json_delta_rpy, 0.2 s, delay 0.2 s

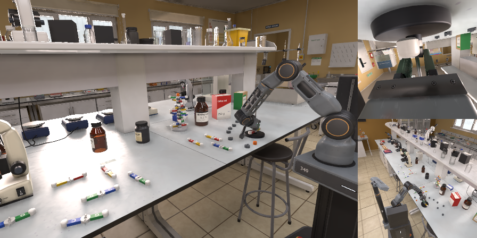R 65 -452 965, -83 -26 -50, 30 -95 0, 29. Base. Camera 1049 448 1369, -43 -87 -26, -89 45 -5

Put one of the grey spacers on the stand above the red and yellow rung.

{"arm": {"position": {"x": -0.1, "y": 0.0, "z": -0.4}, "grip": 0.48}}
